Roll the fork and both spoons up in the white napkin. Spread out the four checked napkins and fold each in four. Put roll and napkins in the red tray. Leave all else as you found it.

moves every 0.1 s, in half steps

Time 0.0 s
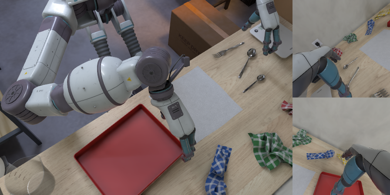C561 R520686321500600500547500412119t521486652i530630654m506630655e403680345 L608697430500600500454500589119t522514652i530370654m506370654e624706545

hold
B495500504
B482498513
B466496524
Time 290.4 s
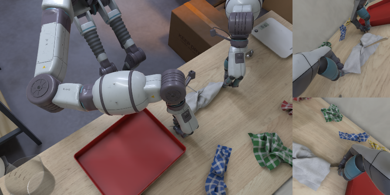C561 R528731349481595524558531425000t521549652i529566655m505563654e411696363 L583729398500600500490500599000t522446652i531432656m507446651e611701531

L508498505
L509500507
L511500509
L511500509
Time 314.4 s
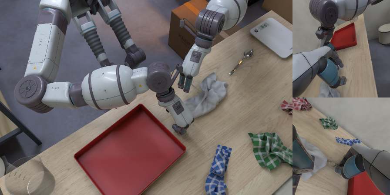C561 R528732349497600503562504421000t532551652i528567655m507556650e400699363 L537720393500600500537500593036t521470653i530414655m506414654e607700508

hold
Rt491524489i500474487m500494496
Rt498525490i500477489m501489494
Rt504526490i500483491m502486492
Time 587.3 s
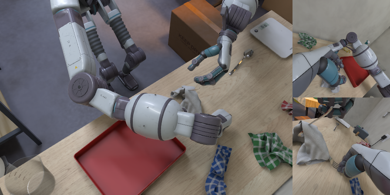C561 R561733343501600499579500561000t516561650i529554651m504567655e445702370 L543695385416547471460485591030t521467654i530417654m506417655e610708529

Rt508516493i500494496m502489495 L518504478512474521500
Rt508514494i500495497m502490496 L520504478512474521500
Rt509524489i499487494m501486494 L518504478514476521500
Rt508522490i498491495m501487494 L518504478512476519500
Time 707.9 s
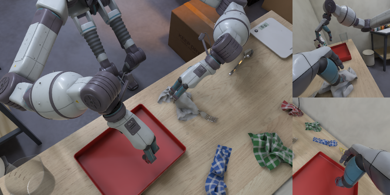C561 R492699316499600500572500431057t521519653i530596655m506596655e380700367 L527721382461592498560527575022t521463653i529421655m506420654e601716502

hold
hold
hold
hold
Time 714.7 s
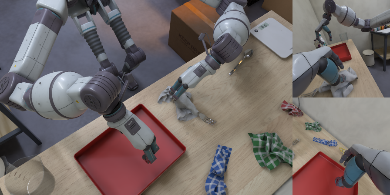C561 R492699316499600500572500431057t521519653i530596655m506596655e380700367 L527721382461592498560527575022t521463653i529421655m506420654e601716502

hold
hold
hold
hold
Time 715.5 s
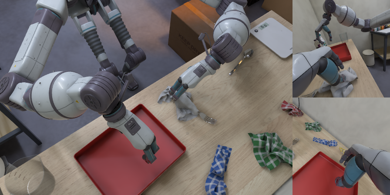C561 R492699316499600500572500431057t521519653i530596655m506596655e380700367 L527721382461592498560527575022t521463653i529421655m506420654e601716502

hold
hold
hold
hold
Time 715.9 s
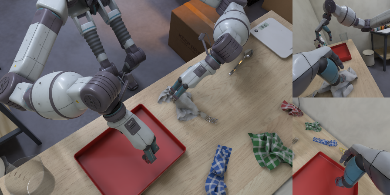C561 R492699316499600500572500431057t521519653i530596655m506596655e380700367 L527721382461592498560527575022t521463653i529421655m506420654e601716502

hold
hold
hold
hold
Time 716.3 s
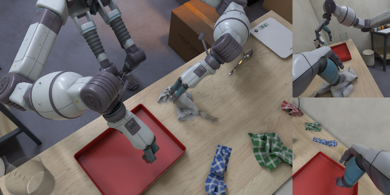C561 R492699316499600500572500431057t521519653i530596655m506596655e380700367 L527721382461592498560527575022t521463653i529421655m506420654e601716502

hold
hold
hold
hold
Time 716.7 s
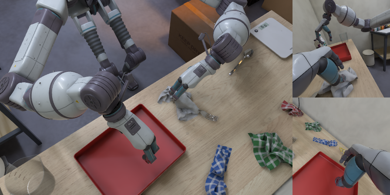C561 R492699316499600500572500431057t521519653i530596655m506596655e380700367 L527721382461592498560527575022t521463653i529421655m506420654e601716502

hold
hold
hold
hold
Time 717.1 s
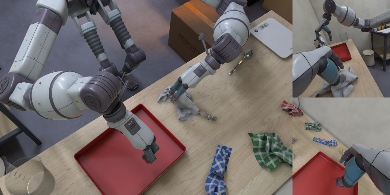C561 R492699316499600500572500431057t521519653i530596655m506596655e380700367 L527721382461592498560527575022t521463653i529421655m506420654e601716502

hold
hold
hold
hold
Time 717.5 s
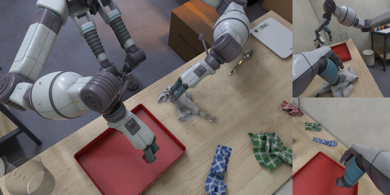C561 R492699316499600500572500431057t521519653i530596655m506596655e380700367 L527721382461592498560527575022t521463653i529421655m506420654e601716502

hold
hold
hold
hold
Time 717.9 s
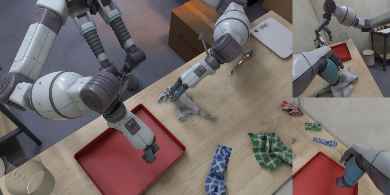C561 R492699316499600500572500431057t521519653i530596655m506596655e380700367 L527721382461592498560527575022t521463653i529421655m506420654e601716502

hold
hold
hold
hold
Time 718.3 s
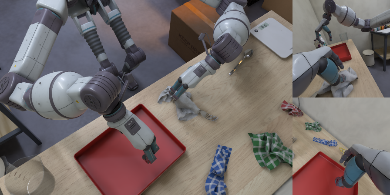C561 R492699316499600500572500431057t521519653i530596655m506596655e380700367 L527721382461592498560527575022t521463653i529421655m506420654e601716502

hold
hold
hold
hold
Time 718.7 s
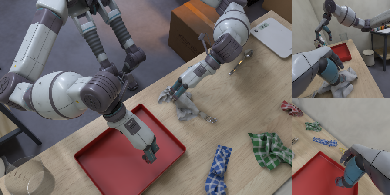C561 R492699316499600500572500431057t521519653i530596655m506596655e380700367 L527721382461592498560527575022t521463653i529421655m506420654e601716502

hold
hold
hold
hold
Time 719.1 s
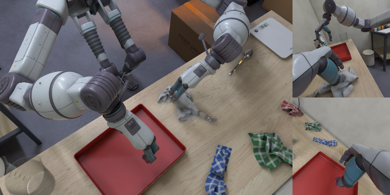C561 R492699316499600500572500431057t521519653i530596655m506596655e380700367 L527721382461592498560527575022t521463653i529421655m506420654e601716502

hold
hold
hold
hold
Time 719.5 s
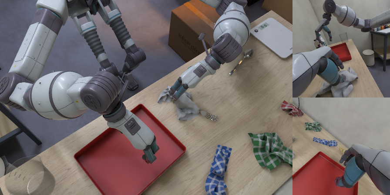C561 R492699316499600500572500431057t521519653i530596655m506596655e380700367 L527721382461592498560527575022t521463653i529421655m506420654e601716502

hold
hold
L500498500500494500500
L500498500500490502500
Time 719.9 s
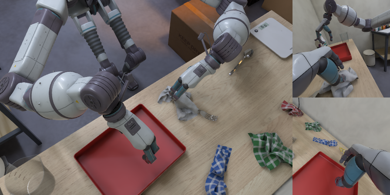C561 R492699316499600500572500431057t521519653i530596655m506596655e380700367 L527721382461592497559527576022t521463653i529421655m506420654e601716503

L500500500500488502500
L500502500500486500500
L498500500500484500500
L498500500500482500500
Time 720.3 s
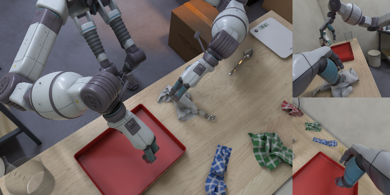C561 R492699316499600500572500431057t521519653i530596655m506596655e380700367 L527721382461592493549527583022t521463653i529421655m506420654e602716506

L500500500500484500500e508490517
L500500500498486500500
L500500498498488500500
L498502500500490500500
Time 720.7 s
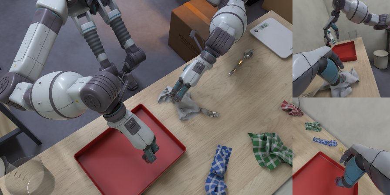C561 R492699316499600500572500431057t521519653i530596655m506596655e380700367 L527722382462592489541527587022t521463653i529421655m506420654e603715509

L500500500
L502502504
L503504508
R500500500 L505504511
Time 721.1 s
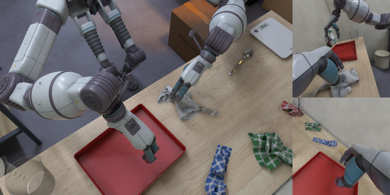C561 R492699316499600500572500431057t521519653i530596655m506596655e380700367 L527722383463592488540527588022t521463653i529421655m506420654e604715510

L505502511
L505504513
L505504511
L503504508
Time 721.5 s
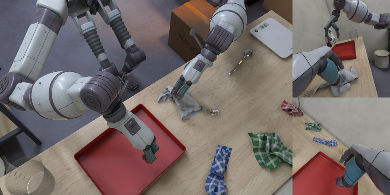C561 R492699316499600500572500431057t521519653i530596655m506596655e380700367 L528723385463592488540528588022t521463653i529421655m506420654e604715513

L502502504
L502500502
hold
L500500500
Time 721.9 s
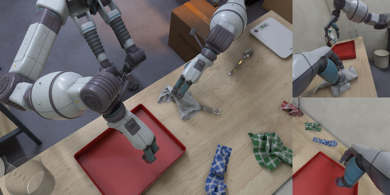C561 R492699316499600500572500431057t521519653i530596655m506596655e380700367 L529723386463592488540528588022t521463653i529421655m506420654e604715513

hold
hold
hold
L500500500502500502500
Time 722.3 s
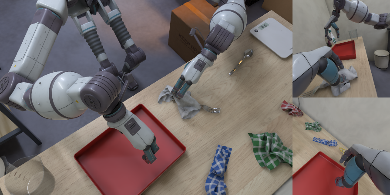C561 R492699316499600500572500431057t521519653i530596655m506596655e380700367 L529723385463592488540527588022t521463653i529421655m506420654e604715513

L500500500503500506500
L500500500505500509500
L500500502505500511500
L498498502505500511500
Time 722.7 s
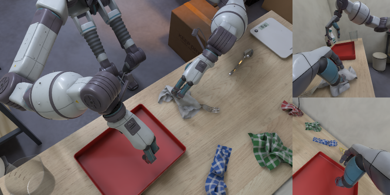C561 R492699316499600500572500431057t521519653i530596655m506596655e380700367 L528723386458590491538527588022t521463653i529421655m506420654e604716513

L498498500505500511500
L498498500503500508500
L498500500503500506500
hold
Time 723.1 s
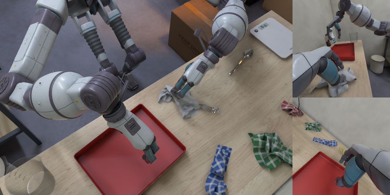C561 R492699316499600500572500431057t521519653i530596655m506596655e380700367 L528722386452588494537526589022t521463653i529421655m506420654e604718513

L500500500
hold
Li501500499
hold
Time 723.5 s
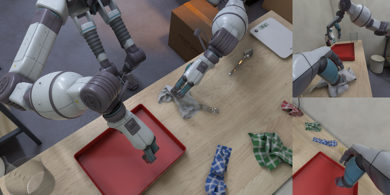C561 R492699316499600500572500431057t521519653i530596655m506596655e380700367 L528722386452587494537526589022t521463653i530421654m506420654e604718513

L500500500500500502500
L500500500502500504500
L500500500503500506500m500501501
L498500500505500509500
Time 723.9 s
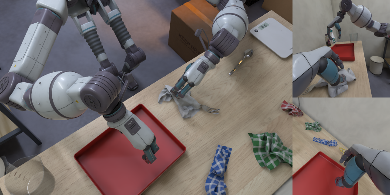C561 R492699316499600500572500431057t521519653i530596655m506596655e380700367 L528722386449586495536526590022t521463653i531421654m506421655e603718513

L498500500505500509500
L500500500505500509500i499500501
L500500500503500506500
L500500500502500504500m500499499
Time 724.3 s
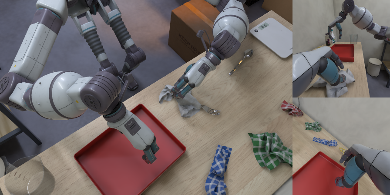C561 R492699316499600500572500431057t521519653i530596655m506596655e380700367 L527722386445584498535525590022t521463653i530421655m506421655e603719513

Le504494502
hold
hold
hold
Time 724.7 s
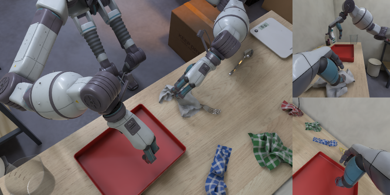C561 R492699316499600500572500431057t521519653i530596655m506596655e380701367 L527722386445583498534525590022t521463653i530421655m506420654e603719513

hold
hold
hold
hold
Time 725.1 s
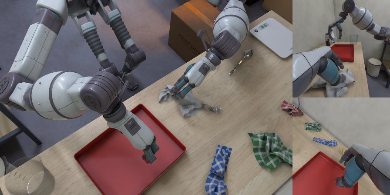C561 R492699316499600500572500431057t521519653i530596655m506596655e380700367 L527722386445583498534525590022t521463653i530421655m506420654e603719513

hold
hold
hold
hold
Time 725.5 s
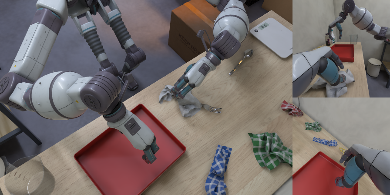C561 R492699316499600500572500431057t521519653i530596655m506596655e380701367 L527722386445583498534525590022t521463653i530421655m506420654e603719513

hold
hold
hold
hold
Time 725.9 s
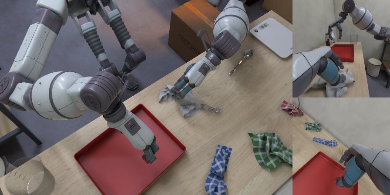C561 R492699316499600500572500431057t521519653i530596655m506596655e380701367 L527722386445583498534525590022t521463653i530421655m506420654e603719513

hold
hold
hold
hold
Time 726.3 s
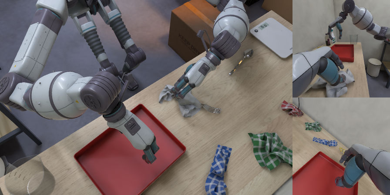C561 R492699316499600500572500431057t521519653i530596655m506596655e380701367 L527722386445583498534525590022t521463653i530421655m506420654e603719513

hold
hold
hold
hold
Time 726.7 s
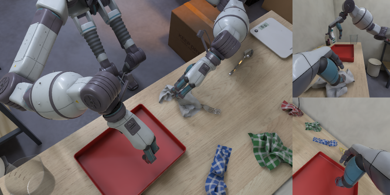C561 R492699316499600500572500431057t521519653i530596655m506596655e380701367 L527722386445583498534525590022t521463653i530421655m506420654e603719513

hold
hold
hold
hold
